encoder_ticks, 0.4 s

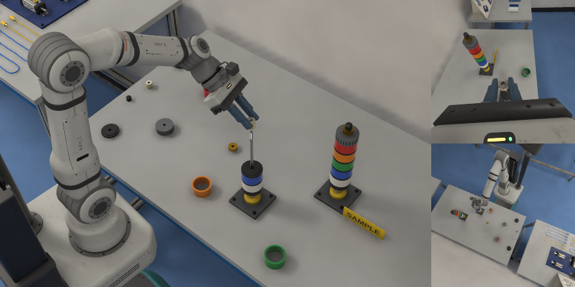R joints 0 1 124 -55 56 -73, 471 -153 1093, 19 -68 -71, -96 -27 0, 22. Torso joints 459. Base. Camera -240 -897 2194, 41 51 -75, 74 -67 -6
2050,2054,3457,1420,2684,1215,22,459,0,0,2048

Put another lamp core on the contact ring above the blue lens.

2060,2050,3467,1414,2675,1213,11,459,0,0,2048
